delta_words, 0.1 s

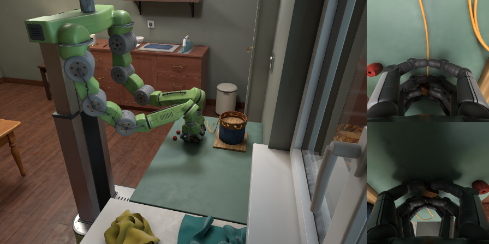R 52 830 1274, 9 93 35, -97 1 25, 11, tips 19 -14 131, 18 14 130, -18 14 131, -18 -14 131. L 68 837 1321, 0 100 2, 97 0 -26, 0, tips 18 6 132, 18 -6 132, -18 -6 132, -18 7 132. Base. Camera 1638, 0 49 87, 100 0 0

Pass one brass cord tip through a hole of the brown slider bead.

R left 1 down 3 tipaway 0 open 1t500499500i500500501m500506504r500500500 L near 1 tipaway 0 open 1t500494496i500508495m500509495r500492495 B500500500
